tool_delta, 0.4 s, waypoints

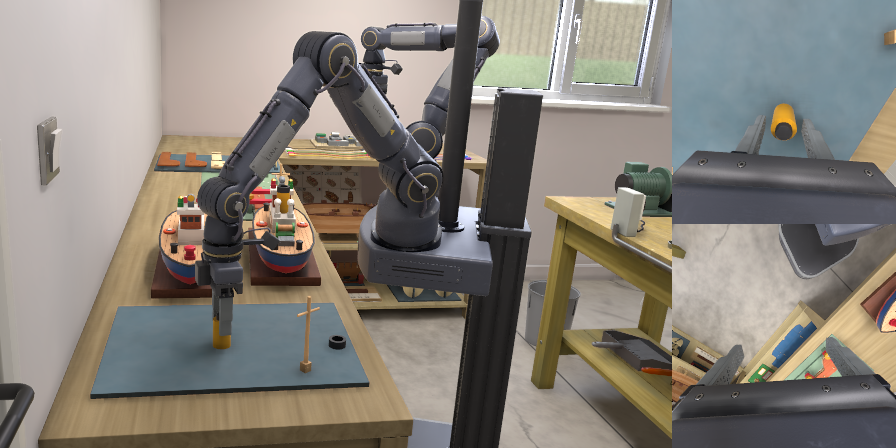R 116 238 2000, 0 100 0, -57 -1 -82, 110. L -172 507 1068, 0 100 0, 36 0 -93, 48. Base. Camera 563, 2 28 96, 100 -6 0

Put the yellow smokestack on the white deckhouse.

R500500500 L500499507500500499500 B500500500
